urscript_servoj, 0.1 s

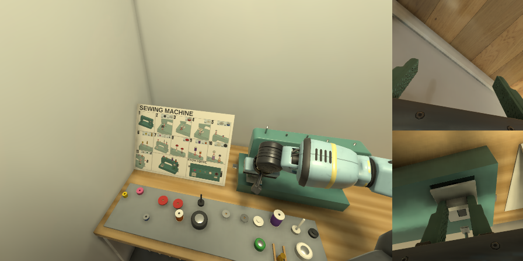R joints 79 59 -82 106 46 -73 82, 510 -359 846, 36 -19 -91, 47 88 0, 29. L joints 3 8 0 33 2 -15 90, 46 355 372, 3 12 -99, -100 1 -3, 110. Torso joints 466. Base. Head -15 38. Camera 159 -23 1397, 76 -21 -61, -26 -96 0
servoj([1.3803, 1.0320, -1.4230, 1.8525, 0.8034, -1.2742, 1.4380]) # right
rq_move(188) # right
servoj([0.0480, 0.1313, -0.0031, 0.5746, 0.0290, -0.2665, 1.5789]) # left
rq_move(0) # left
set_torso([0.466])
set_base([0.000, 0.000, 0.0000])
set_head([-0.2668, 0.6558])

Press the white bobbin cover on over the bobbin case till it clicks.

servoj([1.3624, 1.0260, -1.4277, 1.8431, 0.7779, -1.2568, 1.4497]) # right
rq_move(208) # right
set_base([0.000, 0.000, -0.0001])
